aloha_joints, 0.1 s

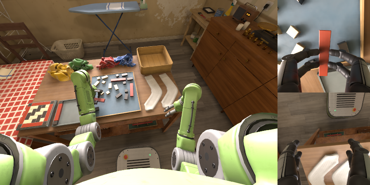R joints 18 -37 61 92 67 -155 -41, 359 -286 71, 0 0 -100, 0 100 0, 126, tips 18 -74 147, 18 74 147, -18 74 147, -18 -74 147. L joints 12 12 18 85 116 153 93, 517 291 51, 1 0 -100, -98 19 -1, 20, tips 18 19 130, 18 -17 130, -18 -18 130, -18 18 131. Torso joints 692. Base. Camera 103 -6 745, 55 -4 -84, -8 -100 0
[0.214, 0.218, 0.313, 1.476, 2.026, 2.665, 1.617, 0.16, 0.018, 0.019, 0.130, 0.018, -0.017, 0.130, -0.018, -0.018, 0.130, -0.018, 0.018, 0.131, 0.306, -0.643, 1.060, 1.600, 1.161, -2.714, -0.716, 1.00, 0.018, -0.074, 0.147, 0.018, 0.074, 0.147, -0.018, 0.074, 0.147, -0.018, -0.074, 0.147, 0.692, 0.000, 0.000, 0.000]

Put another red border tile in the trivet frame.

[0.305, 0.275, 0.289, 1.431, 2.052, 2.634, 1.613, 0.04, 0.018, 0.015, 0.128, 0.018, -0.009, 0.126, -0.018, -0.009, 0.126, -0.018, 0.008, 0.126, 0.306, -0.642, 1.060, 1.600, 1.161, -2.714, -0.716, 1.00, 0.018, -0.074, 0.147, 0.018, 0.074, 0.147, -0.018, 0.074, 0.147, -0.018, -0.074, 0.147, 0.692, 0.000, 0.000, 0.000]
